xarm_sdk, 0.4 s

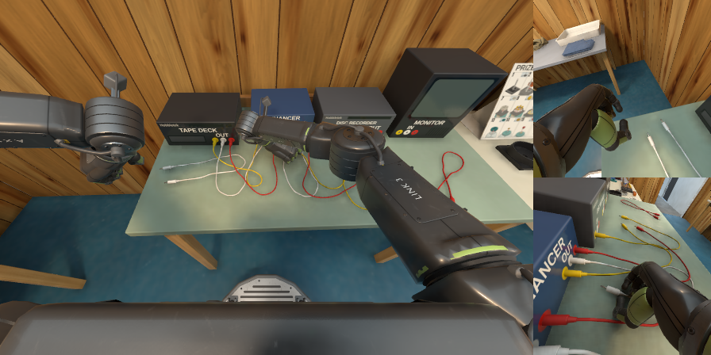R 581 -75 816, 39 -12 -91, -31 -95 0, 7, tips 18 31 106, 18 62 107, 7 44 74, -10 40 66, -21 39 59. L 385 340 979, 39 7 -92, 19 -98 0, 7, tips 17 -31 106, 18 -63 108, 6 -44 74, -10 -40 66, -22 -39 60. Base. Head 0 54. Camera 95 3 1327, 59 0 -81, 0 -100 0
right.set_servo_cartesian([580.8, -75.4, 815.9, -179.8, -23.8, -18.1])
right.set_gripper_position(61)
right.move_thumb(18.1, 31.2, 106.2)
right.move_index(18.0, 62.5, 107.4)
right.move_middle(6.5, 43.6, 74.2)
right.move_ring(-9.8, 40.4, 66.0)
right.move_little(-21.4, 39.3, 59.4)
left.set_servo_cartesian([384.5, 339.5, 979.1, 179.7, -23.7, 10.9])
left.set_gripper_position(62)
left.move_thumb(17.4, -31.1, 106.5)
left.move_index(17.7, -62.5, 108.3)
left.move_middle(6.3, -43.6, 74.0)
left.move_ring(-9.6, -39.9, 66.3)
left.move_little(-21.7, -39.4, 59.7)
base.move(0.0, 0.0, 0.0)
head.move(0.0, 53.9)

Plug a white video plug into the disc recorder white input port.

right.set_servo_cartesian([581.0, -75.7, 812.5, -179.8, -23.7, -18.1])
right.set_gripper_position(1)
right.move_thumb(17.1, 36.1, 106.2)
right.move_index(18.1, 56.0, 107.3)
right.move_middle(6.5, 43.7, 74.4)
right.move_ring(-9.9, 40.4, 65.7)
right.move_little(-21.2, 39.3, 59.5)
left.set_servo_cartesian([384.8, 339.5, 979.1, 179.7, -23.6, 10.9])
left.set_gripper_position(61)
left.move_thumb(17.3, -31.6, 106.5)
left.move_index(17.9, -62.8, 107.5)
left.move_middle(6.3, -43.9, 73.8)
left.move_ring(-9.6, -39.8, 66.3)
left.move_little(-21.5, -39.4, 59.8)
head.move(-0.1, 53.9)
